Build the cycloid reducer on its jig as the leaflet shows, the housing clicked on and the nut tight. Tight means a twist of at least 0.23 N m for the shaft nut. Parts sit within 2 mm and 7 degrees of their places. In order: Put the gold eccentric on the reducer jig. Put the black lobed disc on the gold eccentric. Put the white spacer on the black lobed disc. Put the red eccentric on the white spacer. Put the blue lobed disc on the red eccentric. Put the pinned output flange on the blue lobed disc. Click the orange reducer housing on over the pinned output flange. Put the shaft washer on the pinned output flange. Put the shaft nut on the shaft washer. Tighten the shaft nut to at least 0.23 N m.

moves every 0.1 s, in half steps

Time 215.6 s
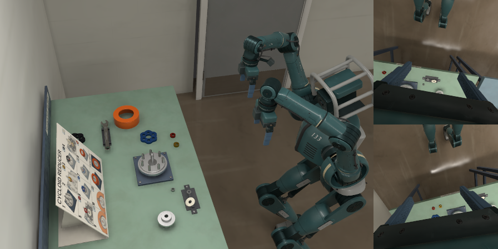C543 R574765593500600500517500401110e624737643 L583766526499600500516500401110e646736492

hold
hold
R500502500e501494504 L500502500e501494496
Re500488506 Le502486494
Re499482510 Le503480490
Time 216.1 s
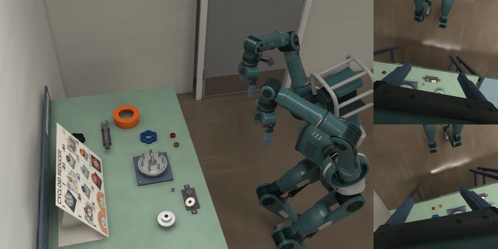C543 R574765593500600500517500401110e624736644 L583767526499600500516500401110e646735491

Re498478512 Le503476490
Re500474513 Le504472489
Re500470515 Le504468489
Re497466516 Le502464486
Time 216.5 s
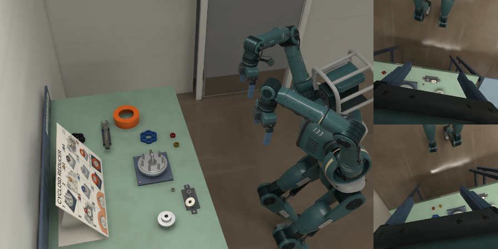C543 R574765593500600500517500401110e624730646 L583766526499600500516500401110e647729489

Re497464516 Le502462486
Re498464514 Le500462487
Re496464513 Le499462489
Re496464511 Le499462489
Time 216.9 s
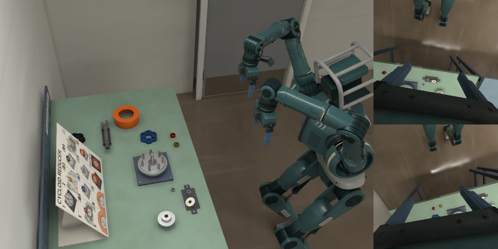C543 R574765593500600500517500401110e623723649 L583766526499600500516500401110e647721486

R499500502e495464511 Le499462489
Re495466511 Le497464491
Re495470509 Le496468492
Re496474505 Le497474495
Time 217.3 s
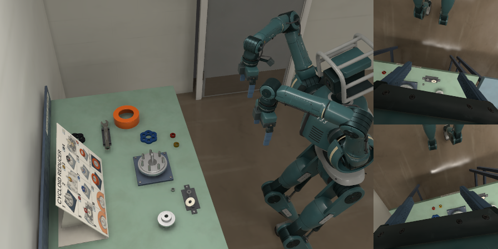C543 R574765593500600500517500401110e622716651 L583767526499600500516500401110e646713485

R500498500e497480503 Le497478495
Re497484503 L500498500e497484497
Le499488497
hold
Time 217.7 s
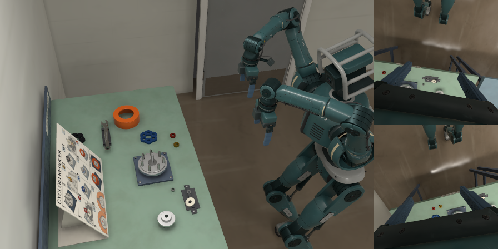C543 R574765593500600500517500401110e621712652 L583766526499600500516500401110e646710484

hold
hold
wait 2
B500498502
B501496505
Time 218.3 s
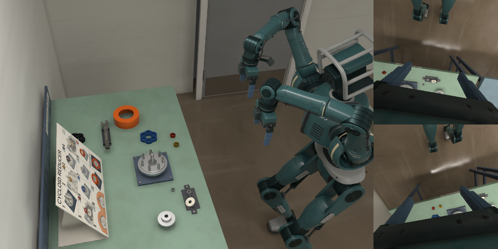C543 R574765593500600500517500402110e621712652 L583766525499600500517500401110e646710484

B502493508
B503490511
B503487514
B503485517
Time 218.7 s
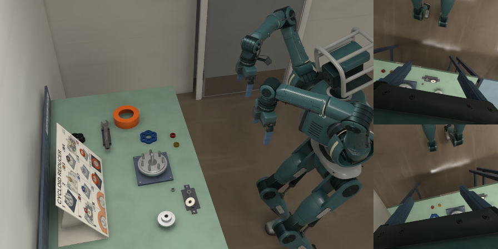C543 R571765594500600500521500402110e617712654 L582766527499600500520500402110e647710487

B504483520
B505481523
B506479525
B506476527
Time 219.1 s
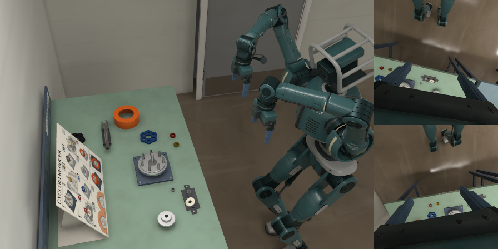C543 R566765594500600500527500404110e608712657 L582766528499600500527500404110e649710492

B506474530
B507472532
B508471534
B508469536
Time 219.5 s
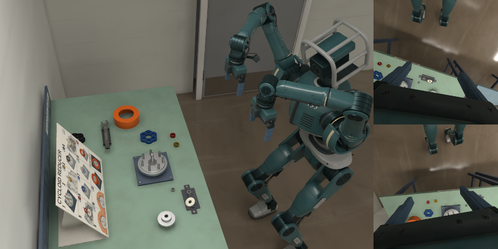C543 R559765595500600500537500407110e595712661 L581766530499600500536500407110e651710501

B509467539
B509465540
B510464542
B510463543
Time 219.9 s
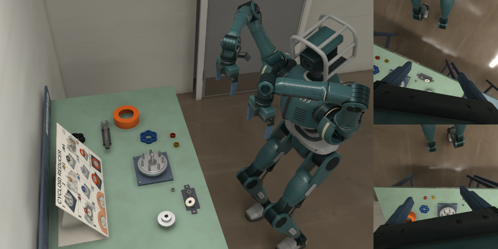C543 R550765594500600500548500412110e578712665 L580766533499600500547500412110e653710512

B510462544
B510461545
B511461546
B511460547
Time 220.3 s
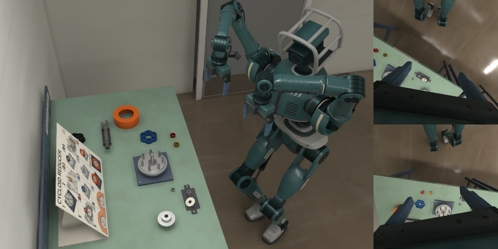C543 R541765593500600500559500419110e559712666 L578766536499600500558500419110e653710524

B511459547
B511459548
B511459548
B511459548
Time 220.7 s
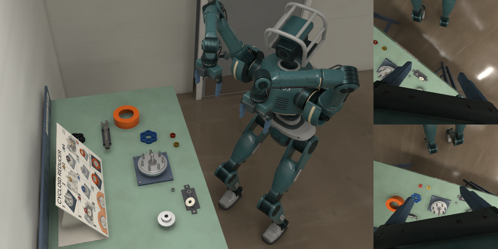C543 R531765589500600500570500428110e539712665 L576766538499600500569500428110e652710538

B511460547
B511460546
B511461546
B511461545
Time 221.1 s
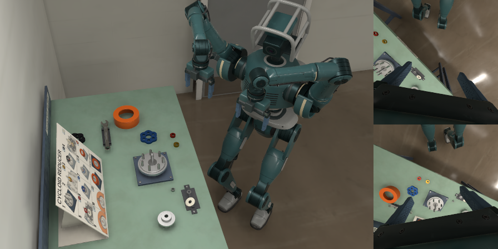C543 R521765585500600500579500438110e519712660 L573766540499600499579500438110e649710550

B510462544
B510463543
B509464542
B509466540
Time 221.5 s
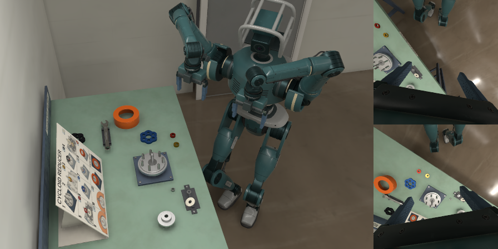C543 R514765580500600500586500449110e501712654 L571766542500600499586500448110e644710561

B509467538
B508469536
B508471534
B507473532
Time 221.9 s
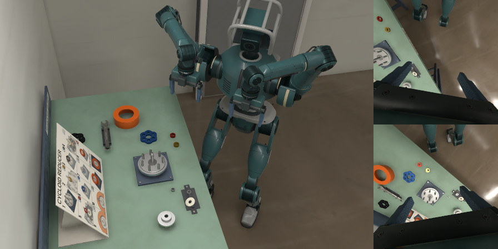C543 R508765574500600500591500458110e487712647 L568766543500600499591500458110e639710570

B507474530
B506476527
B505479524
B504481522
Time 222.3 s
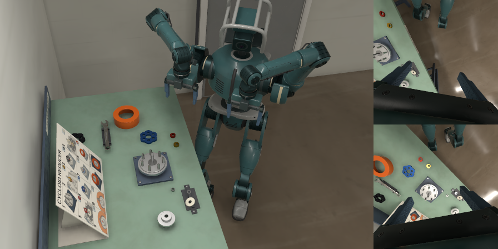C543 R503765570500600500594500465110e477712641 L566766544500600499594500465110e635710577

B504483520
B504486517
B503488513
B502491510
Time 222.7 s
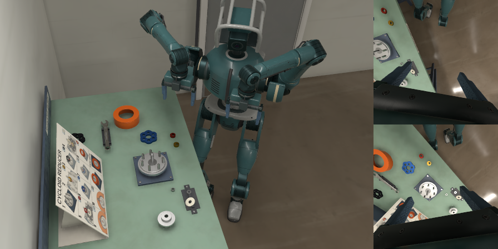C543 R501765568500600500595500470110e471712637 L565766544500600499595500469110e632710580

B501493508
B501496505
hold
hold
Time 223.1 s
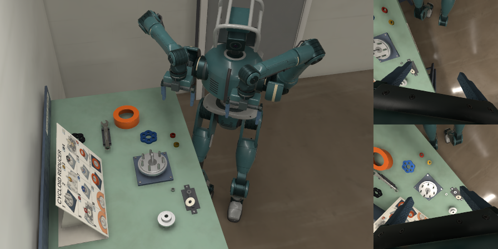C543 R501765567500600500596500471110e469712635 L565766544500600499596500470110e631710582

hold
hold
hold
E499503
E494522
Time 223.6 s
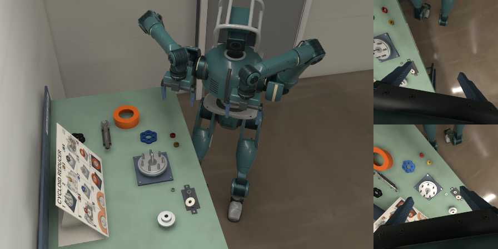C543 R501765567500600500596500471110e469712635 L565766544500600499596500470110e631710582

E487551
E479581
E475595
E477588
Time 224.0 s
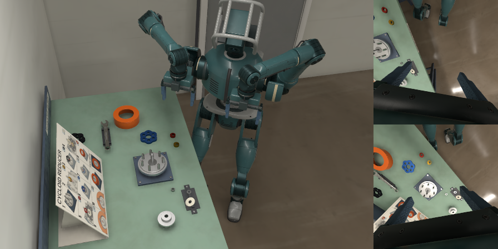C543 R501765567500600500596500471110e469712635 L565766544500600499596500470110e631710582

E485560
hold
hold
hold
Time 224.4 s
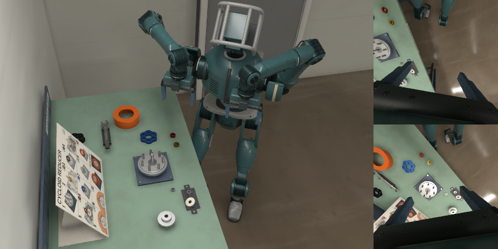C543 R501765567500600500596500471110e469712635 L565766544500600499596500470110e631710582

hold
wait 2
R499518504500504500460e487510498
R499538511500508500460e470520496
R499564517500514500460e454536491
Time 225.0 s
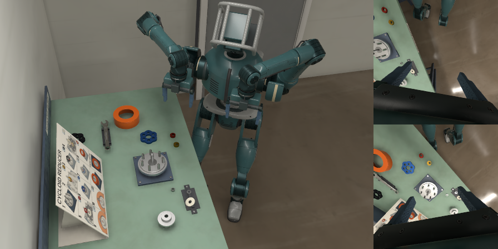C543 R501769568500600500595500468097e467714635 L565766544500600499596500470110e631710582

R498582521500518500460e442548488
R497596526500522500460e439558485
R498600528500522500468e441564482
R498602528500524500500e446566480
